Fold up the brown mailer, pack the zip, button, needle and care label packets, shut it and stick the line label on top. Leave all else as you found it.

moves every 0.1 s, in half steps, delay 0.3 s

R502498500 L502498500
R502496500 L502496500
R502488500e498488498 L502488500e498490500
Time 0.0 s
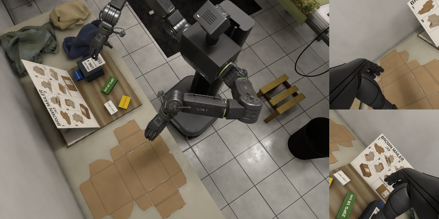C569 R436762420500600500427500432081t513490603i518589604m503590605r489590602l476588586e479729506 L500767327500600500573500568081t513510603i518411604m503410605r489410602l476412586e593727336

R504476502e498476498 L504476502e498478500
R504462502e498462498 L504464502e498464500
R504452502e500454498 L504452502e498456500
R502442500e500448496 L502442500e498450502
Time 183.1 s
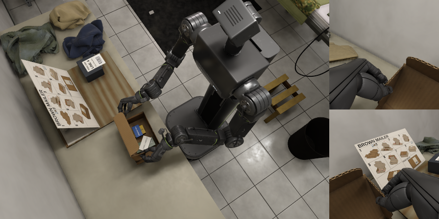C569 R460796351461555427411498546001t514533604i514548606m503546606r489544601l477541592e528799437 L486796304417555508510501599001t516466604i516451606m503454604r490455601l477458592e596799328

R546546509491494511500 L534548530495506514500m500508497e561500514
R542554509491494511500 L532554528495506514500e558500528
R538560508491494511500 L528558524495504514500t496486494i501518494r500501500e552500533
R530560506493494510500 L523560520495504512500e542500531
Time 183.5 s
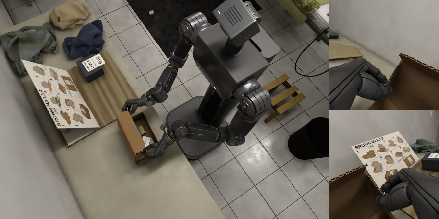C569 R466801353455549426413494549001t516535603i517551606m503548607r489544601l477541592e535800441 L491801308413549503507506600003t515465604i515448607m503452606r490456601l477458592e604799329

R522556505493492508500 L517556515497506510500
R512544507496490506500 L512544505497510508500
R505532508498488504500e511494523 L510530499498512504500e522496503
R502520506500490500500e507496516 Li500519492m501505497r500501500e514496499
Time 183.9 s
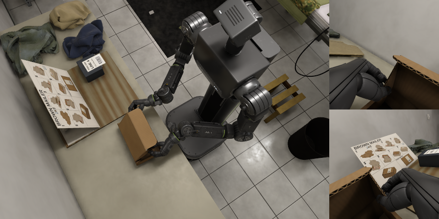C569 R471809355452543424413489549001t515536603i516551606m503548607r489544601l477541592e541799447 L496809311410543501507511599002t512465603i516448607m502454605r490457601l477458592e612799335

L500510500t500485494i500522490
Rt498516494m501489496
Lt502483493i501518492m501504498
Li500515494l498499500
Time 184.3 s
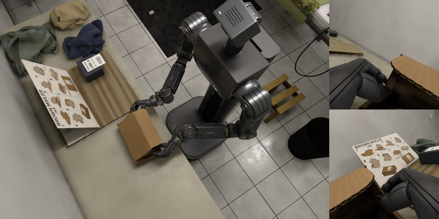C569 R472813357453540422412487546002t517535603i517551606m503548606r489544601l477541592e543799449 L498813310409540505511513599001t511466604i516451606m503455605r490457601l477458592e615799336

Li500518492m500503499r500501500l499499500
R500506498t498513495i500488496m500492496
Rt499504499i500496499m500497499 Li500516493
Rt500499500i500500499m500501500 Lt498483493i497514494m501500500l500501500
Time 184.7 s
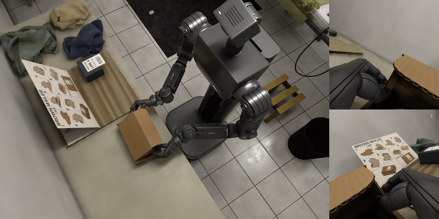C569 R472813357453541422412487546002t516535603i517550606m503548607r489544601l477541592e543799449 L498814310409541505511513599000t512466604i517452606m503455604r490458601l477458592e615799336

Rt500498500i500501500r500502500l500502500
Rt500498500i500501500m500502500r500503500l500503500 L496500506500504500500i498518492m501502499r500501500
Rt500498500i500501500m500502500r500504500l500503500 L498500506
Rt500497500i500501499m500503499l500502500 Li498515494m500504498
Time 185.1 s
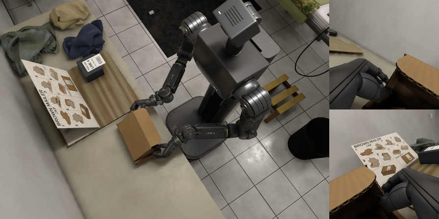C569 R472813357453541421412487546005t517533604i517553606m503549607r489544601l477541592e543799449 L498814310409541505511512599001t512466604i518451606m503455604r490459601l477458592e615799336

Rr500502500l500502500 Lt496484494i493514495m500503499
Rt500499500i499500499l500502500
Rt500501499l500502500 Li496518492m500505498
Rt499498500i500500499m500504500r500505500l500505500
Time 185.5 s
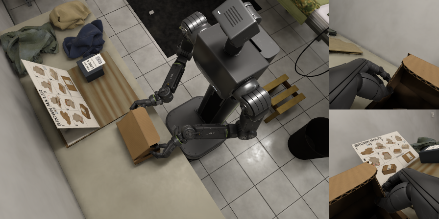C569 R472814357455541421411488545011t517530604i517556606m503552607r489548601l477544592e543799450 L498814310409541505511512599000t515466604i522451606m504456604r490460601l477458592e615799336

Rt498496500r500506501l501510500
Rt497494501i501498499m500502499r500506501l500510499
Rl500507500
Rt498494501i501500500m500502500r500505500l499507500
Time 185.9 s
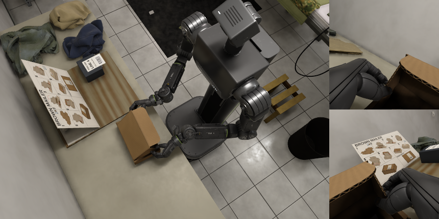C569 R472814357455541421411488544014t516529603i516557605m503555606r489550601l477548592e543799450 L498814310409541505511512599000t513466604i515454605m503456604r490460601l477458592e615799335

R502498500i501500500m500503500
Ri502500500
hold
Rt499497500i501501500m500502500r500502500l500502500 Lt498483492m501506497
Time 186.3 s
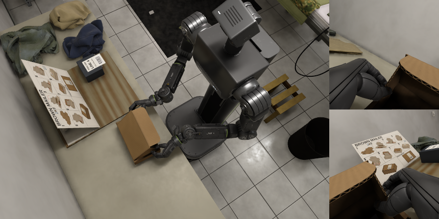C569 R472814357455541421411488544021t513523604i517558605m503557606r489556602l477558592e543799450 L498814310409541505512513599000t513466605i514455605m503456604r490460601l477458592e615799335

R502498500i501502500m500502500r500503500l500502500
R506496502l500502500
R523492514i500502500
R538488527t500499500
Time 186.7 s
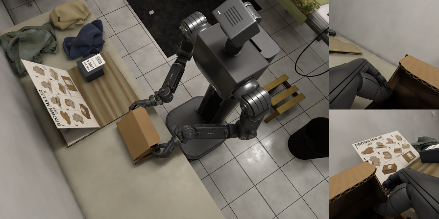C569 R472814357455541421411488544028t513519605i518560605m503560606r489560602l477562592e543799450 L498814310409541505512513599000t513466604i514455604m504456604r490460601l477458592e615799335

R543482547
R536478562t500502500m500499500r500498500l500497500 Lt497484493
R520470567500498502500t500501500i500497500r500499500l500499500
R504460562504496504500t500503500m500497500r500498500l500497500e492472568
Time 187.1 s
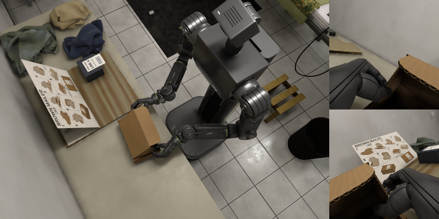C569 R477812361455541421411488544031t512518605i518563605m503560606r489561602l477563592e547797454 L498814311409541506512512599000t513467604i514456604m504457603r490460601l477458592e615799335

R492442538513488511500t500503500i499495500m500496500r500496500l500497500e464476556
R485428513527480520500i499499500m500499500r500494500l500495500e435478544
R478414495540468531500t501510498i499495499m500497499r500494500l500495500e403474538
R477412486552458539500t500504500i500496500m500495500r500497500e377462538
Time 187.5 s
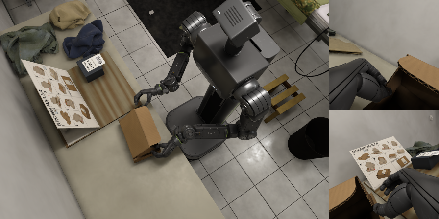C569 R479805372457542420410485541025t512521605i518559605m503558606r489559602l477560592e546793466 L498814311409541506512512599000t513468604i514456604m504457604r490460601l477458592e615799335

R475422484555454542500t500504500i500495500r500496500l500495500e367450535
R477438480555454542500t500501501m500495500r500496500l500495500e372444528
R486462465550458539500t500503500i500495500m500495500r500496500l500495500e392456503
R500480444544462535500t500504500i500495500m500495500r500495500l500495500e412476472 Lt496482493i502513495m500506497
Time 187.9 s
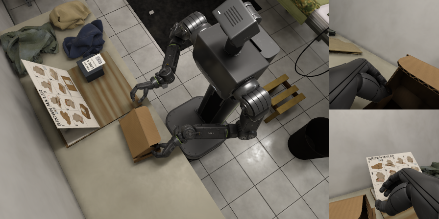C569 R475791370464556426410458511015t513527604i517555605m503553605r489554602l477555592e527787473 L498814311409541506512512599000t513468604i514456604m504457603r490460601l477458592e615799335

R522494407542464531500t500504500i500495500m500495500r500495500l500495500e429508427
R540498374540466529500t500504500i500495500m500494500r500495500l500495500e439528386
R554500355536468526500t500504500i500495500m500494500r500495500l500496500e451536358
R555498359531472522500t500504500i500495500r500496500l500497500
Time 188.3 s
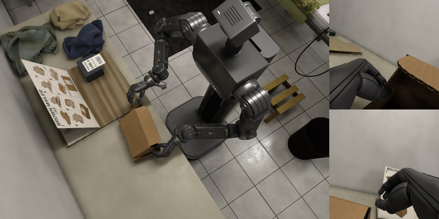C569 R474786361467569436423441475006t513530604i517549605m503548605r489548602l477548592e510782469 L498814311409541506512512599000t512468604i514456605m504457604r490460601l477458592e615799335

R542498403521480513500t500504500i500495500
Rt500504499i500497499m500498499
R511498487t501511496i500493497m501497498
Rt502517493i499489496m501495498
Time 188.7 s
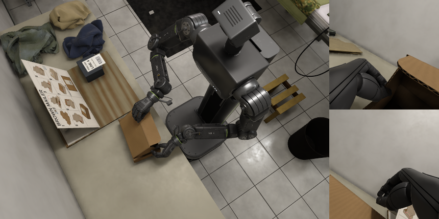C569 R483787338466577445438438451000t513534605i517544606m503542606r489543602l477544592e503787446 L498814311409541506512512599000t512468605i514456605m504458603r490460601l477458592e615799336

Rt501510497i500495498m500498499
Rt501504499i500498499m499500500
Rt501502499i500499500
Rt500502499
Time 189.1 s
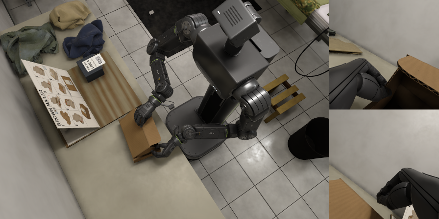C569 R484787336467577446439439449000t512535605i518541605m503541605r489542602l477544592e502788444 L498814311409541506512512599000t511468605i514456605m504458603r490460601l477458592e615799336

Rm501500500
Rt501504498i500499499
Rt501505498i500498499
Re510506501
Re532522498
Re557534494
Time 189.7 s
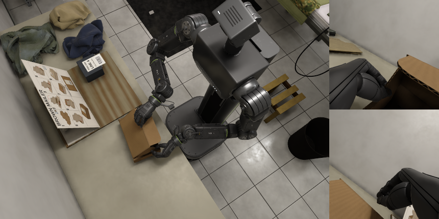C569 R484787336467577446439439449000t512534604i518542605m504541605r489542602l477544592e502788444 L498814311409541506512512599000t511468605i514456605m504458603r490460601l477458592e615799336

Re569538488
Rt500504499e557528492
R500500502i501500500 Lt497481492i503511495
hold
